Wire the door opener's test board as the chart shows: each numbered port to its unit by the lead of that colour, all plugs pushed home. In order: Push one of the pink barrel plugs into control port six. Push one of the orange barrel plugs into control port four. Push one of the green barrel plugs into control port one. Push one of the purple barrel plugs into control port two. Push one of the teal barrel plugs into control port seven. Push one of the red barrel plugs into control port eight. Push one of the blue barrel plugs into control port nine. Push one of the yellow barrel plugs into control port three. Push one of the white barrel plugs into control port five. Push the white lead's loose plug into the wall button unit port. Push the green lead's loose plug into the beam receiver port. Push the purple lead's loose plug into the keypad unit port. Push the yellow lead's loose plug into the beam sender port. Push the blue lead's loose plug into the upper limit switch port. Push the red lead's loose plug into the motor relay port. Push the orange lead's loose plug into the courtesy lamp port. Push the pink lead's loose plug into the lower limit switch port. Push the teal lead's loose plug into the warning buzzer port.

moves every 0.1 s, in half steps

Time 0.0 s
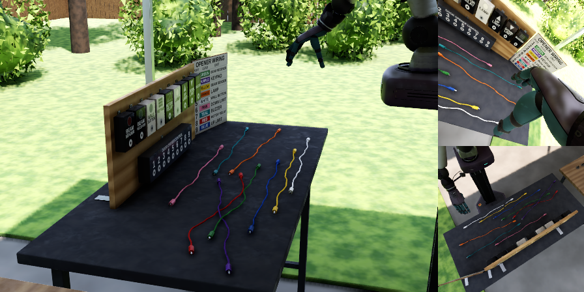C518 R574581728500600500407500536096t515488623i521606624m504606625r487607622l472604602e623463667

R502498499
B504503502
B514510508
B528519515
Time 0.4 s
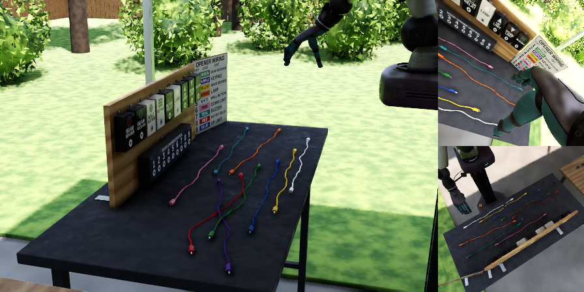C518 R569580726500600500406500535096t515488623i521606624m504606625r487607622l472604602e620463666

R492502496 B539527521
B544531524
B542530524
B535525520
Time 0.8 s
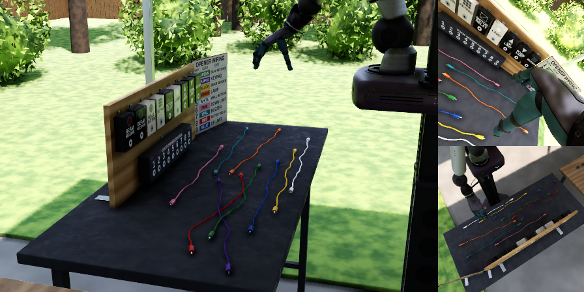C518 R541581713501600500404501528096t515488623i521606624m504606625r487607622l472604602e599463658

B524517514
hold
hold
hold
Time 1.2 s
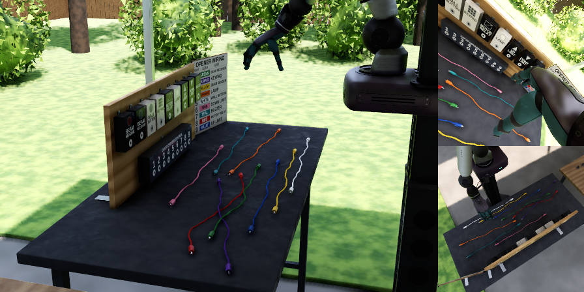C518 R537581710500600500404500527096t515488623i521606624m504606625r487607622l472604602e592463655

hold
hold
hold
hold
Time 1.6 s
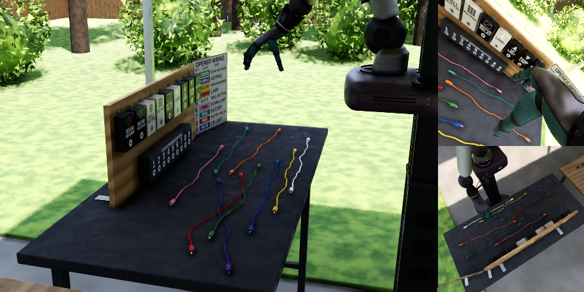C518 R536581710500600500404500527096t515488623i521606624m504606625r487607622l472604602e591463655

hold
hold
Rm500499500
Ri498500500m500485500r500492501l500499501
Ri496500500m500453485r500462496l502480507
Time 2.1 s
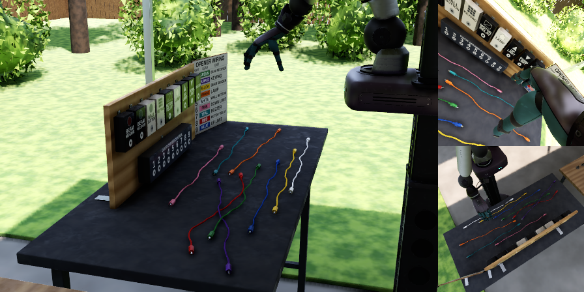C518 R536581710500600500404500527096t515488623i521606624m504602625r487605622l472604602e591463655

Ri495500500m501445465r502437471l505448498
Rm502459453r502447450l507438471
Ri498500500m502483465r502475452l505460452
Rl502487464
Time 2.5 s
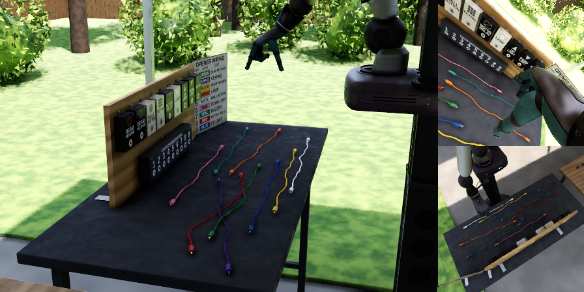C518 R536581710500600500404500527072t515488623i516604624m506545580r489540576l479538578e591463655

Rm501499495r501500492l500500483
Rr501500498
R502500499m500500499r500500498l500501497
R497500499
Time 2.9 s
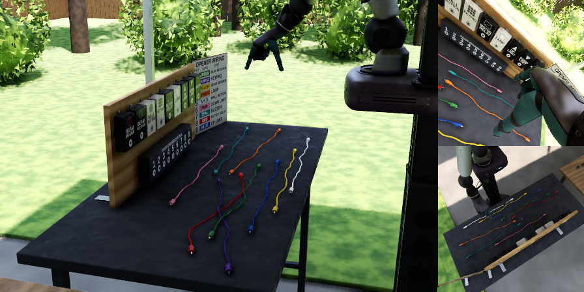C518 R536581710500600500404500527072t515488623i515606624m506544574r490540566l478539560e591463655

R493502498501496502500
R486506497501494504500
R479510495503492508500l501500500
R469512492503490509500
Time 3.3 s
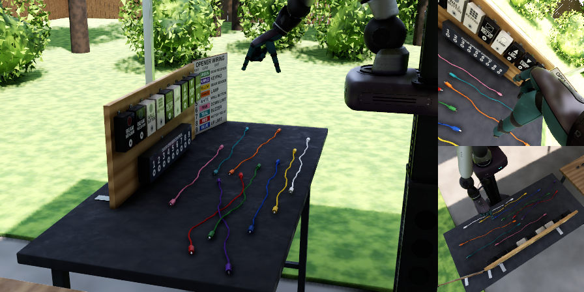C518 R533582710498600501403497523072t515488623i515606624m506544574r490540566l479539560e590464656

R463514492504488511500
R455516493507486514500
R451520495508486516500
R446522499511486519500
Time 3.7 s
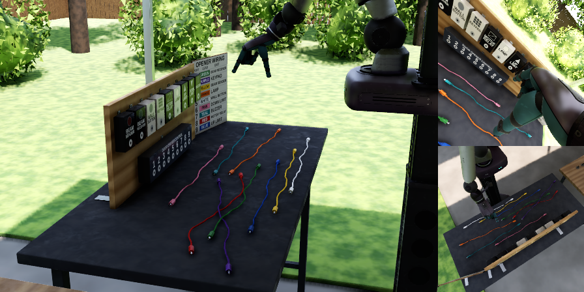C518 R524585709489599505402489515072t515488623i515606624m506544574r490540566l479539560e585466659

R443524502516488520500
R441526507518490521500
R443528513522492520500e450532527
R445530518526496518500e452534531
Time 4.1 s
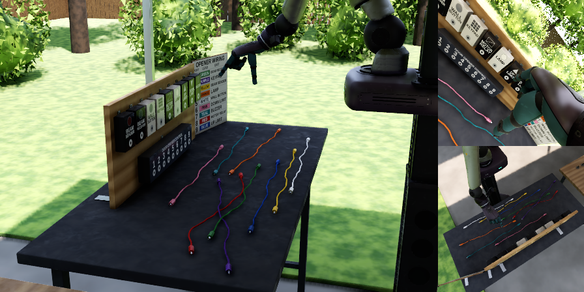C518 R513590710478596515403476507072t515488623i515606624m506544574r490540566l479539560e576471664

R451534524530500517500e455538534
R459538532533504515500e453542534
R467542538535508513500e453544534
R477544543537510508500e453546534
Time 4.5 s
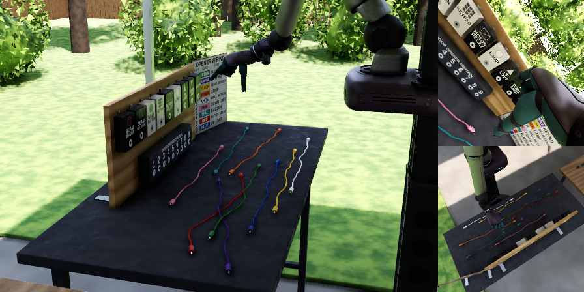C518 R505597717470590533406467504072t515488623i515606624m506544574r490540566l479539560e568478670

R490548547539514501500e455548534
R503552548538518494500e459548532
R515556546536522489500e462550531
R525558544535522485500e464550528
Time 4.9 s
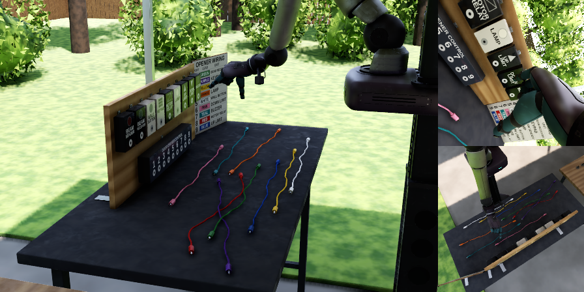C518 R506606726479581555405470507072t515488623i515606624m506544574r490540566l479539560e561486676

R536558540533524479500e467548527
R543556535530522476500e471546526
R548554527524522474500e474542522
R551552522521520471500e477540519
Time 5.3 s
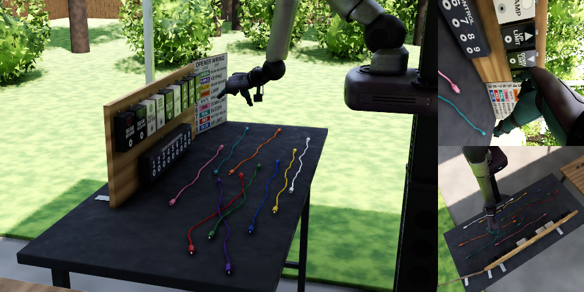C518 R514615733498572569403482516072t515488623i515606624m506544574r490540566l479539560e556494681

R551546515517518472500e480536516
R548540510514516474500e484532514
R543534506511514477500e487526511
R536526504508512482500e491522510
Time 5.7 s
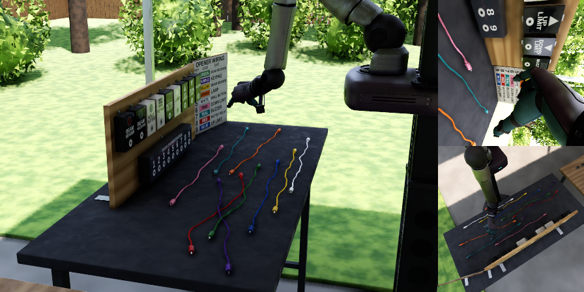C518 R522622735515565574403496524072t515488623i515606624m506544574r490540566l479539560e554500683

R526518501505508485500e494516507
R517510500
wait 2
R502500499
hold
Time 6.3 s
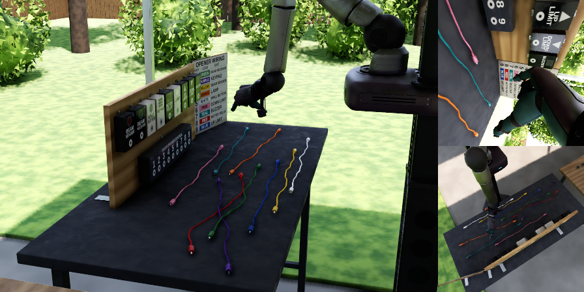C518 R525624735521563575404500527072t515488623i515606624m506544574r490540566l479539560e553502684

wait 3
R504498500
R504496500
hold
hold
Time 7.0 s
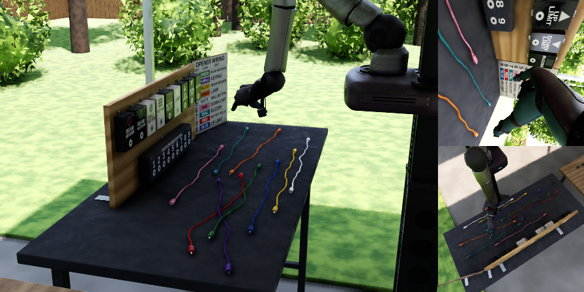C518 R525624735521563575404500526072t515488623i515606624m506544574r490540566l479539560e553502684

hold
R488512502t500506502i500494502
R469526507t500512501i500489501
R445544514i500489501
R429556520t500504501i500496501l500500499
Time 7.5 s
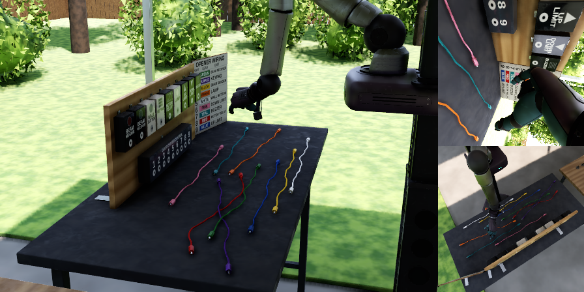C518 R520628736521563575404500527056t515498625i515595626m506544574r490540566l479539560e550506685

R418564522t500515501i500485501m500500498r500500498l500500498
R415568523t500507500i500493500m500500499r500500499l500500499
R424574520t501517499i501483499m500500498r500500498l500500498e467586504
R435576515t501525497i501477497m500500497r500500497l501500497e472590506
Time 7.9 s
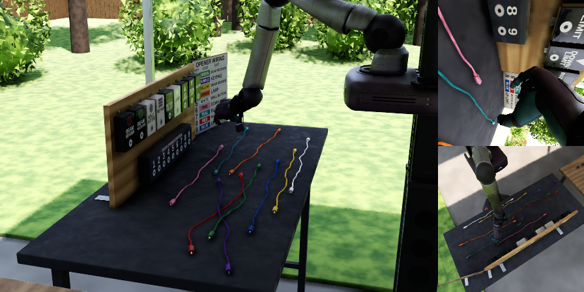C518 R506640740521563575404500527039t515510625i516583626m506544573r490540565l478539558e543520684

R461570510t499491499i499510499m500500501r500500502l500500501e479582508
R481556505r500500502e487562505
R496534501m500500503l500500502e493538505
Rr500500501l501500501e496520501
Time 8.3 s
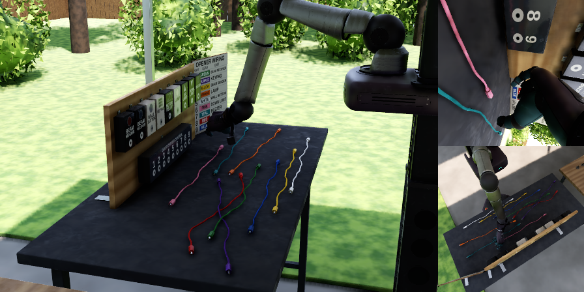C518 R500651742521563575404500527050t515503624i515592625m506544574r490540565l478539559e541531685

hold
R502500499
hold
R499500498
R486504497503502508500
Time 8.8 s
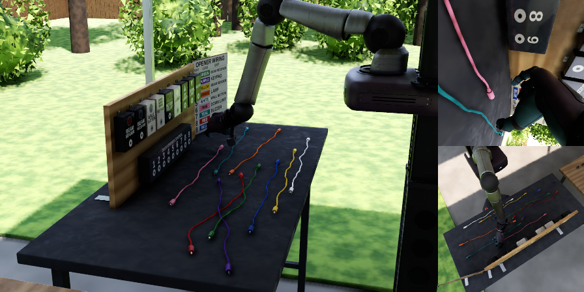C518 R500651742521563575404500526053t514500624i515593625m506544574r490540566l479539559e540532685

R470510494503502514500
R456516491505500519500
R453518490506500521500
R467522491
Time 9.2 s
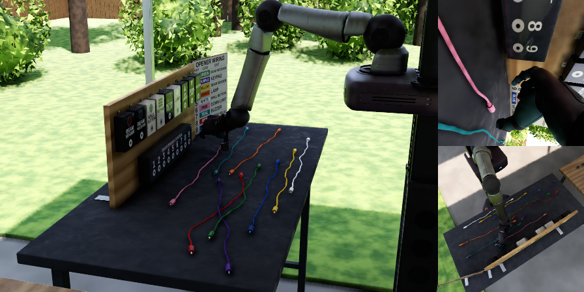C518 R494654740515563576404490527053t514500624i515593625m506544574r490540566l479539559e539538684

R480524497503500509500
R488522502
R491518503
R502512499
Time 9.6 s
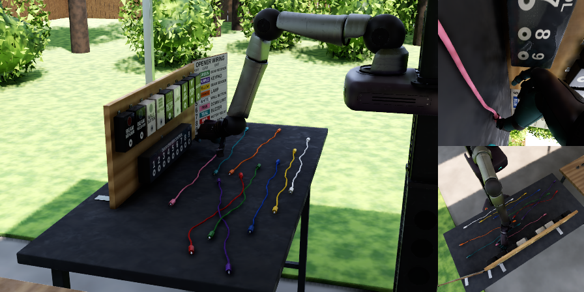C518 R490657740513562577405486527053t513500624i515593625m506544574r490540566l479539559e538543684

R519508495t502500500
R535504491e507496512
R543500490e506490511
R545498490
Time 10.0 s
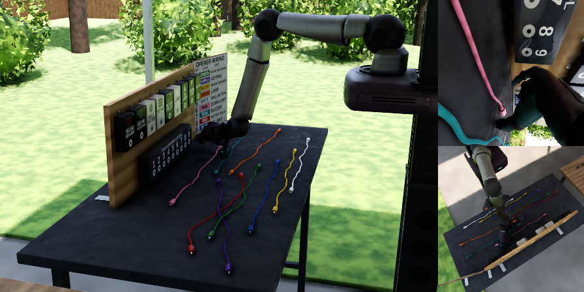C518 R494659739513562577405486527053t515500624i515593625m506544574r490540566l479539559e539543685

R543498488
R531498493498500494500
R518496496497500491500
R506494500495500487500
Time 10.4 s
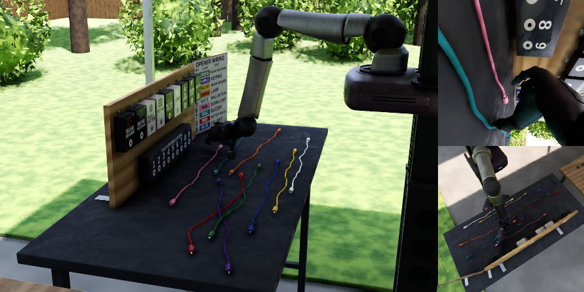C518 R500658738514563577404489527053t515500624i515593625m506544574r490540566l479539559e539541685

R500492500496500484500
R498492501496500484500
R497492499497500486500
R497494499497500491500
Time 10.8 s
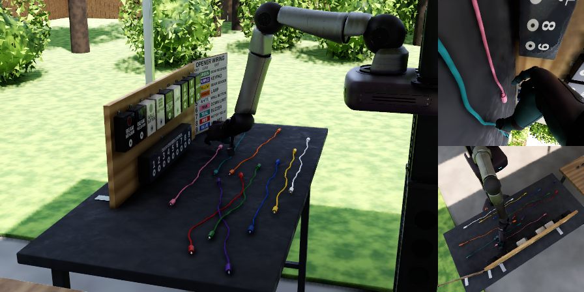C518 R500658738520563575404498527053t515500624i515593625m506544574r490540566l479539559e539538684

hold
hold
hold
Rt500504499i500495497
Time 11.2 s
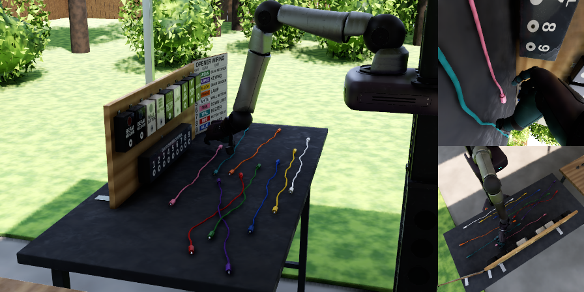C518 R499657738521563575404500527053t515500624i515593625m506544574r490540566l479539559e539537684

Rt501510494i501487485
Rt500513486i501487483
Rt500511484i501490487
Rt500510488i501490495
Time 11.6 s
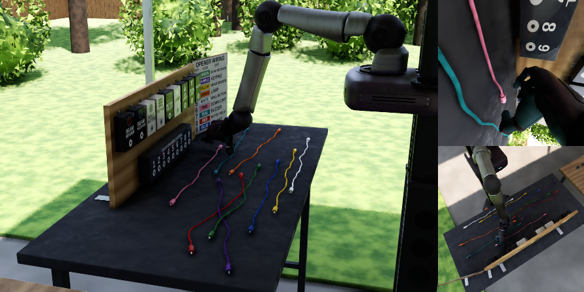C518 R499657738521563575404500527030t516515609i516576608m506544574r490540566l479539559e539537684

Rt501511495i501490499
Rt501509499i501495500
Rt501508500i500495500
Rt500498499i501498499
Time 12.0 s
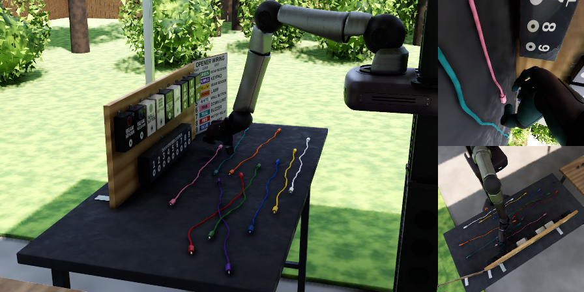C518 R499657738521563575404500527015t517526607i517568608m506544574r490540566l479539559e539537684

Rt500502498i501492497m500500498r500501498l500500498
Rt500501500i500499500m499500500r500501500l500499500
Ri500500501m500500501l500500501
Rt500501500i500500501m500500501r500500501l500500501
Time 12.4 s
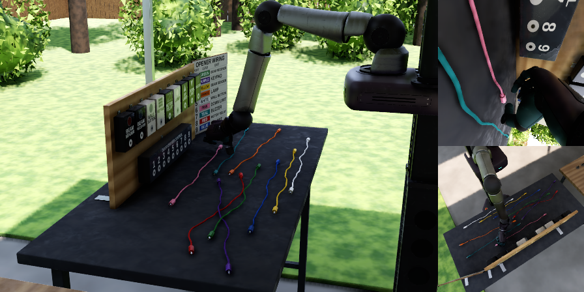C518 R500657738521563575404500527013t517527607i518565607m506544574r490541566l479539560e539537684

Rt501507497i501492497m500500498r500500498l500501498
R503498501t500502499i500498499m500500499r500499500l500500499
R501494508t500500501i499503501m500500501l500500501
R498490518i499505502
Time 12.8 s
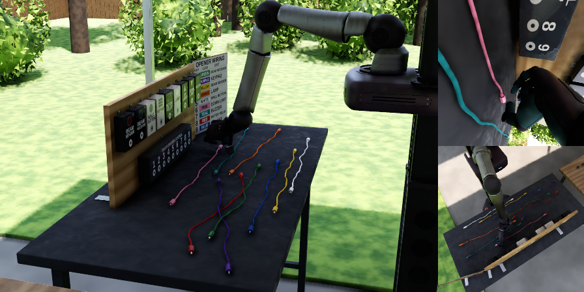C518 R499657738521563575404500527009t517529606i518564607m506543574r490540566l478539559e539537684

R496486525
R496486525
R498490518
hold
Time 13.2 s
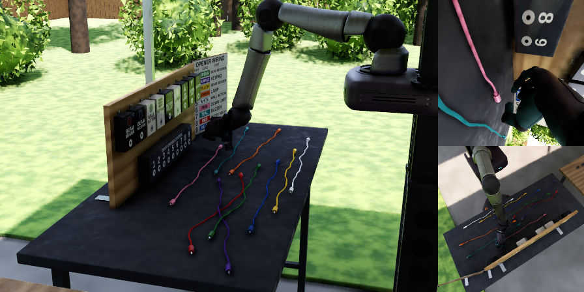C518 R499655742521563575404500527011t517529606i517565607m506544574r490540566l478539560e540536685

hold
hold
R504514499
R506532500
R506542500
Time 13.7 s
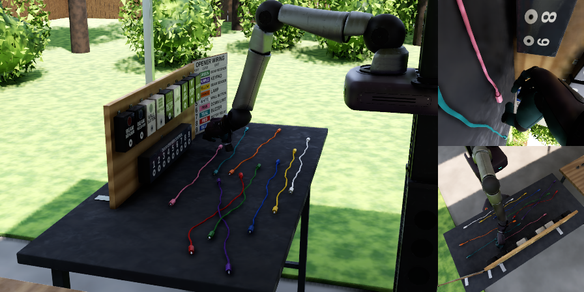C518 R499657742521563575404500527011t517529606i517565607m506544574r490540566l478539560e539538685

R504538500
R504522499
hold
R502502499
